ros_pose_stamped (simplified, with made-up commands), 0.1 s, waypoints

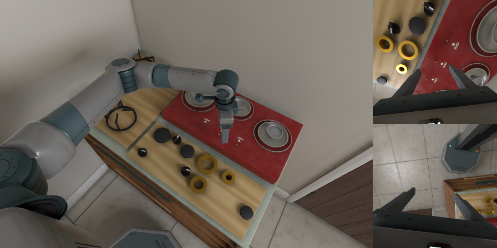R 360 -357 296, -1 0 -100, 0 100 0, 128. L 656 181 129, 10 -8 -99, 64 77 1, 94. Base. Camera 256 -64 827, 36 43 -83, 77 -64 0
right_pose: {position: {x: 0.3604, y: -0.3568, z: 0.2964}, orientation: {x: 0.001, y: -1.000, z: 0.000, w: 0.003}}
right_gripper: {position: 0.1280}
left_pose: {position: {x: 0.6562, y: 0.1807, z: 0.1294}, orientation: {x: 0.341, y: 0.938, z: -0.019, w: 0.062}}
left_gripper: {position: 0.0935}
base: {forward: 0.0000, left: 0.0000, turn_left: 0.000}

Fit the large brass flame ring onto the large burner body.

right_pose: {position: {x: 0.3605, y: -0.3564, z: 0.2964}, orientation: {x: 0.000, y: -1.000, z: 0.001, w: 0.001}}
left_pose: {position: {x: 0.5764, y: 0.1506, z: 0.1086}, orientation: {x: 0.327, y: 0.945, z: -0.007, w: 0.020}}
